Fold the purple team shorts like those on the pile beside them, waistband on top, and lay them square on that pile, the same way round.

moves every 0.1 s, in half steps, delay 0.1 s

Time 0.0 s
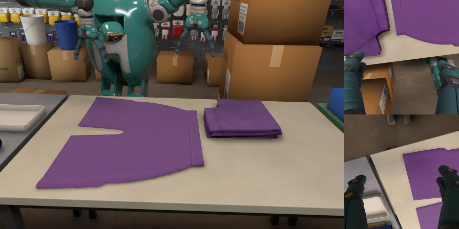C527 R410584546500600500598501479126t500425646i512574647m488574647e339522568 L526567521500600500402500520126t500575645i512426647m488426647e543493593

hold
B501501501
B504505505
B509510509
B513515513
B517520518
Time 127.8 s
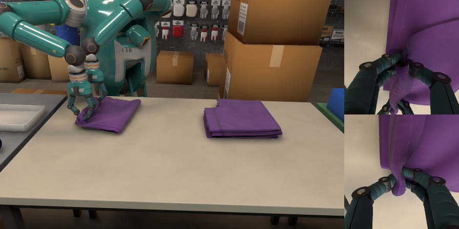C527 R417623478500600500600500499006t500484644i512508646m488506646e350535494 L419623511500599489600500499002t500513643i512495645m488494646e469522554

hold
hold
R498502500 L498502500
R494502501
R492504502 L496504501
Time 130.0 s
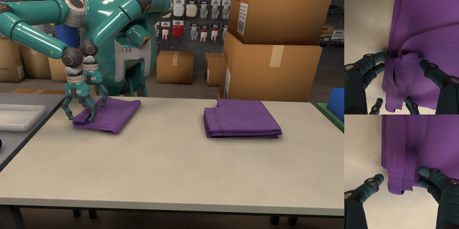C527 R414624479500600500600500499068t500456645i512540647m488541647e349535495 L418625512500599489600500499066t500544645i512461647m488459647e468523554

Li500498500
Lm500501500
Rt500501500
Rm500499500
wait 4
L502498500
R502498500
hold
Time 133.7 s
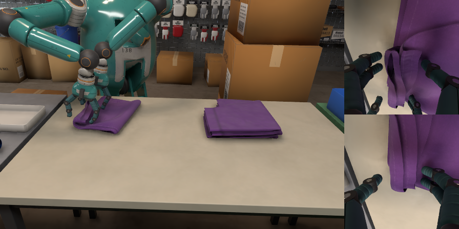C527 R414624479474597500597526499070t500456645i512543647m488543647e361539489 L418624510473596490596527499070t500544646i512457646m488457646e484525551

R488498500501500504500 L492498500500500508500
R486498501499500506500 L490498500502500508500
R484500503499500506500 L488498500502500508500t500499500
R482500503501500506500 L486498501500500508500
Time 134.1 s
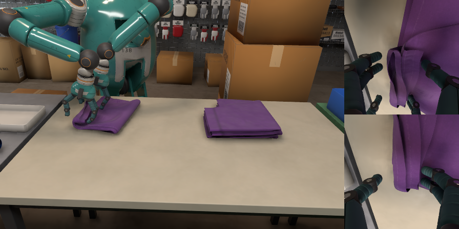C527 R412623479471596500596529499070t500456645i512543647m488543647e361539489 L416624510467594490594533499071t500545646i512457646m488457646e487527551

R480498502501500506500 L484496503500500508500
R480498502499500504500 L484496503500500508500
R480498504499500504500 L482498503500500508500
R478500504501500506500 L480500504500500508500
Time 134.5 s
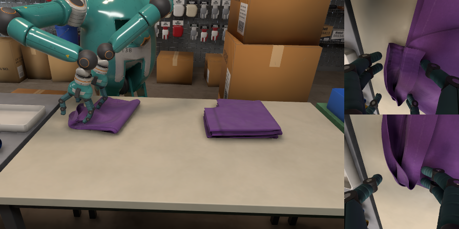C527 R408623479467594500594533499070t500456645i512543647m488543647e359538490 L412623511461592490592539499070t500544646i512457646m488457646e488528551

R478500502501500506500 L480498504502500508500
R480500502501500506500 L480498502502500508500
R480500504 L480500502499500506500
R480500504 L480500504499500506500
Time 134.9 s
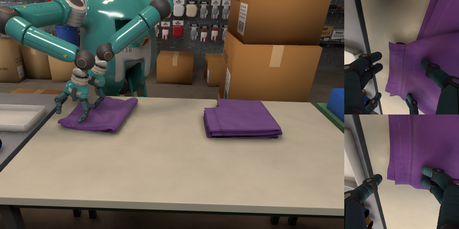C527 R403623480463593501593537499070t500456645i512543647m488543647e357538490 L408622511456589490590544499070t500544646i512457646m488457646e488531551

R480500504498500500500 L480500504
R480500504 L480500504500500502500
R480500502 L480500502
R480502502 L480502502
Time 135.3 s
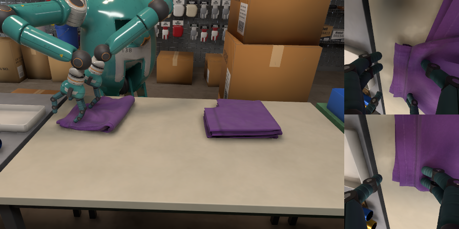C527 R399623481462593500593538499070t500456645i512543647m488543647e354536492 L404622512454588490588547499070t500544646i512457646m488457646e486532551

R482502503 L478502504
R482502503 L478502504
R480500502 L480502502t500499499
R480502504 L480502504
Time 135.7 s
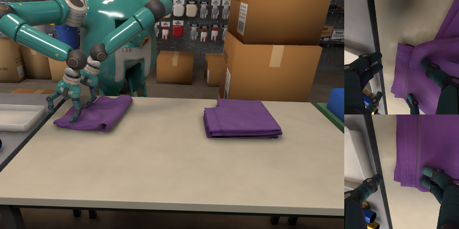C527 R394623482463593500593537499070t500456645i512543647m488543647e351535494 L399623513453588490588547499070t500544646i512457646m488457646e482532551

R482502503 L480502504
R484502503 L480502502t500499500
R484502503 L482502502
R484502501 L484500501
